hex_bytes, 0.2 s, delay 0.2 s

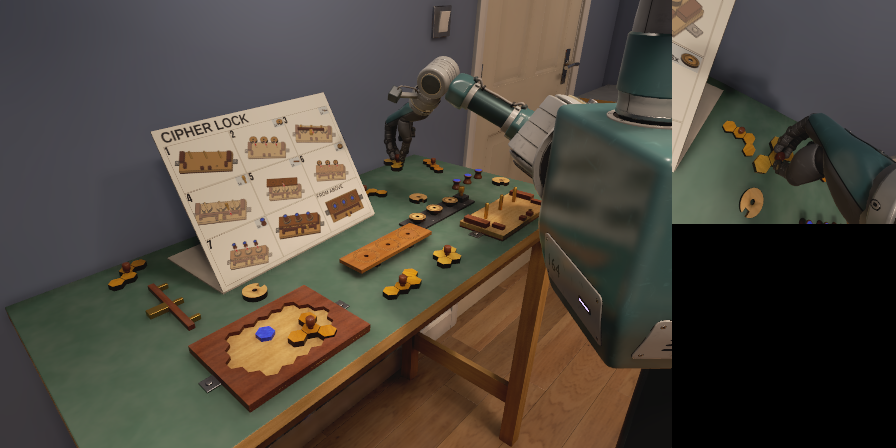R 142 356 1105, -1 100 0, -52 -1 85, 8, tips 15 34 124, 24 57 126, 6 57 125, -10 41 65, -22 39 58. Base. Camera 461, -1 44 90, 100 3 0

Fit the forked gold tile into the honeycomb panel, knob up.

98E67B80281D80B562F35800800800800800800800800800800800800800800800800800800
